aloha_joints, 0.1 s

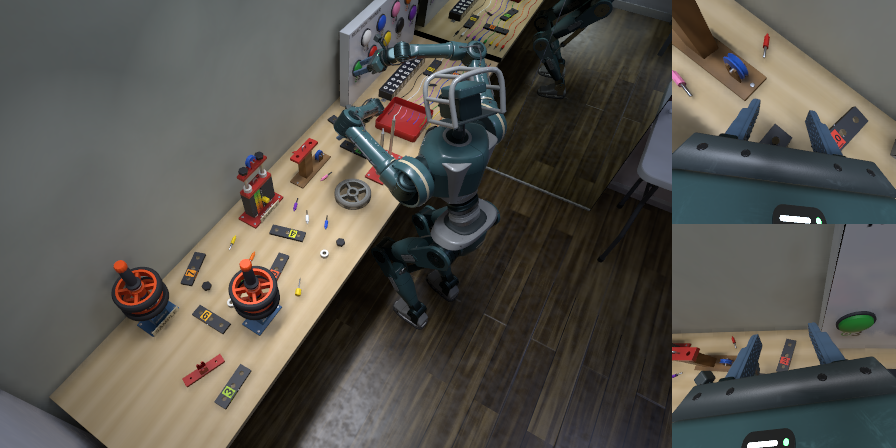R joints 117 39 -99 97 -103 49 43, 609 -91 314, 74 37 -56, 44 -90 0, 66. L joints 107 2 -121 85 72 -87 -54, 557 72 90, 52 48 -70, 68 -74 0, 64. Torso joints 287. Base. Camera -579 1116 1521, 44 -39 -81, -68 -74 -1
[1.872, 0.043, -2.109, 1.487, 1.255, -1.524, -0.942, 0.58, 2.038, 0.677, -1.727, 1.688, -1.793, 0.860, 0.743, 0.60, 0.287, 0.000, 0.000, 0.000]

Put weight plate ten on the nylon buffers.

[1.876, 0.042, -2.146, 1.526, 1.094, -1.390, -1.035, 0.58, 2.038, 0.677, -1.727, 1.687, -1.793, 0.860, 0.743, 0.60, 0.287, 0.000, 0.000, 0.000]
